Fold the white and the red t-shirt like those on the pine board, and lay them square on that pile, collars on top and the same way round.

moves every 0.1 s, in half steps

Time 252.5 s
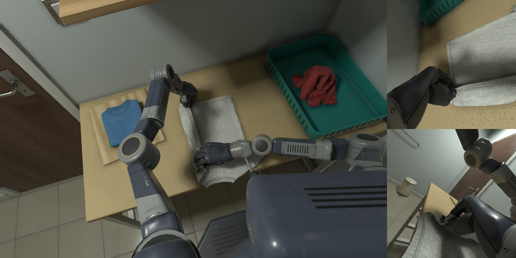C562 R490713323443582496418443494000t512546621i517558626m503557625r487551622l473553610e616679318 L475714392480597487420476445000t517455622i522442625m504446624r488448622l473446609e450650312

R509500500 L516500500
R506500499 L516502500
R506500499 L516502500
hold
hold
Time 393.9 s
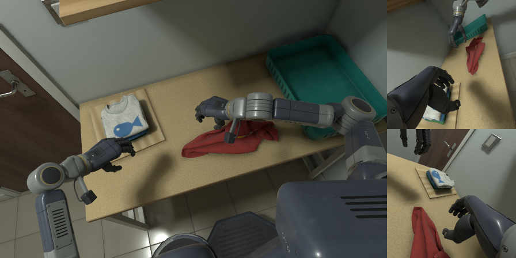C562 R500679351485598509416482551044t515518624i521576625m504576625r487577621l473579609e605660339 L431675318514598516436522426045t515483624i521423625m504423625r488423622l473421609e418654220

R563484523501516502500 L531506515496490502500
R563484523501514502500t500499500i500501500l500501500 L534504516496492502500
R561486524501514502500e547500481 L533506519497492504500e495490507
R561488524503514501500e547498481 L532508517497490504500e495488507
R561490524503514501500e543500479 L534508516497488504500e494490510
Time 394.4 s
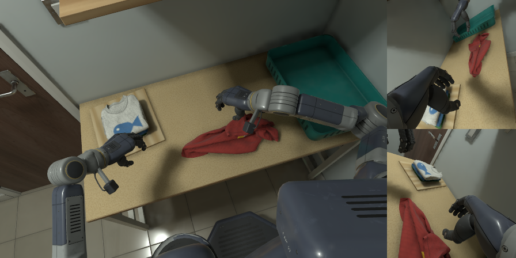C562 R515676358484598512423480561045t515517624i521577625m504577625r487577621l473580609e618661334 L438677322511598514442518421045t515483624i521423625m504423625r488423622l473421609e417652222

R558490523501514502500 L536510517496488502500e493490513
R556490524500514500500 L538514520496488502500e493488520
R557490526500514500500 L541518521495486503500e491486521
R558490528500514500500 L543520520495486503500e491486525
R557492526500512500500 L545522521495488503500e489484531
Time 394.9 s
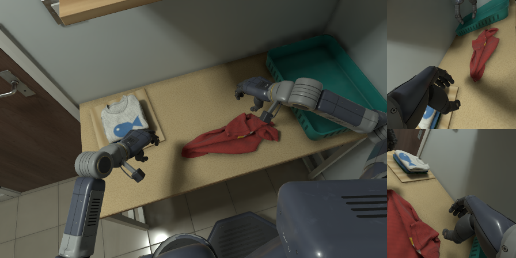C562 R533673366486598515434479572045t515517624i521577625m504577625r487577621l473580609e629661327 L449682328506599510453512413045t515483624i521423625m504423625r488423622l473421609e415649227

R557492526500512500500 L549524523495488503500
R556494528500514500500 L552526524496486505500
R551496527499512498500 L548526522497488504500
R544496522499510498500 L542524518496490502500
R533496514500508500500 L533518514496492502500
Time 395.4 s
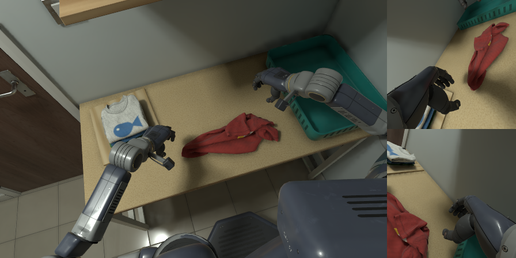C562 R546672373488598516441480578045t515517624i521577625m504577625r487577621l473580609e635662321 L461689334503600506462507408045t515483624i521423625m504423625r488423622l473421609e412646240

R524498510500506500500 L521510509498494501500
L511504503
hold
R501498497
hold
hold
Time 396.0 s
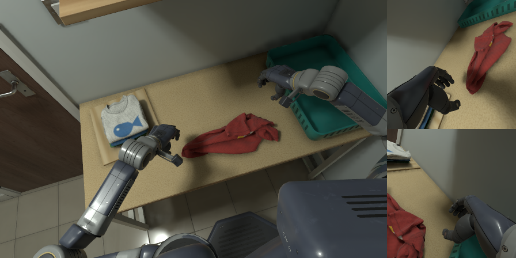C562 R550671375488598517444480580045t515517624i521577625m504577625r487577621l473580609e637662320 L465691336502600505465505406045t515483624i521423625m504423625r488423622l473421609e412646243

hold
L499500498
hold
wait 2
L504500498500504500500
L507500501500508500500e500490512
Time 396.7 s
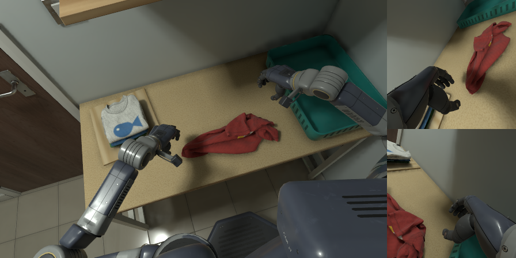C562 R550671375488598517444480580045t515517624i521577625m504577625r487577621l473580609e637662320 L465692336502600505463505407045t515483624i521423625m504423625r488423622l473421609e412646243

Re503494501 L511500503498514501500e500494516
L514504504498520501500e502504520
L516508505498524501500e502510520
L519514506499528503500e502508524
L516516505501528502500
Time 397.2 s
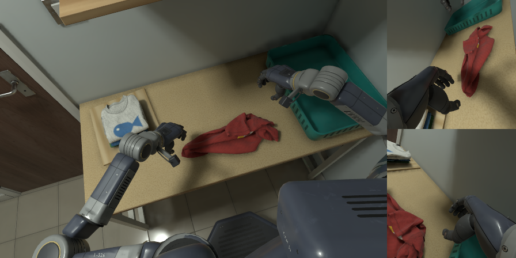C562 R550671375488598517444480580045t515517624i521577625m504577625r487577621l473580609e637662320 L469694338501600503444503417045t515483624i521423625m504423625r488423622l473421609e413647248

L515520503498528501500
L515524503498528501500
L514526504498528501500
L510528501498526501500
L508530502498526501500
